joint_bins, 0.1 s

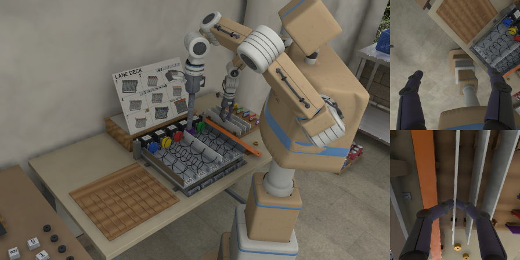R joints 59 78 -122 78 -27 4 -129, 183 -602 50, 0 0 -100, -71 -70 0, 0, tips 0 -8 145, 0 7 146. L joints 136 3 -116 81 -76 49 -106, 394 111 495, 0 0 -100, 0 -100 0, 126, tips 0 75 146, 0 -74 147. Torso joints 721. Base. Camera 410 1135 1105, -3 -83 -55, -100 -2 9

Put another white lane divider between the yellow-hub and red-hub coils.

136 136 131 137 117 125 125 0 128 128 128 128 128 128 128 128 128 128 128 128 128 255 128 128 128 128 128 128 128 128 128 128
